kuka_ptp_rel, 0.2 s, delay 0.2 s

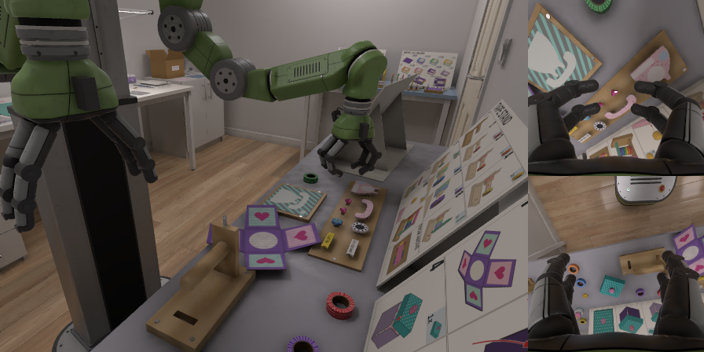R joints 6 -45 92 70 106 164 10, 397 -230 1007, 0 0 -100, 0 100 0, 126, tips 18 -74 147, 18 74 147, -18 74 147, -18 -74 147. L joints 15 3 36 68 129 136 -12, 510 314 876, -1 0 -100, 59 81 -1, 44, tips 18 30 131, 18 -30 131, -18 -30 131, -18 30 131. Torso joints 766. Base. Camera 770 -382 1186, -54 74 -41, 80 60 3

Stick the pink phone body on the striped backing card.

L: PTP_REL {A1 1.26, A2 6.51, A3 -5.56, A4 -3.57, A5 2.38, A6 -4.32, A7 14.32}
L: GRIP(43.7)
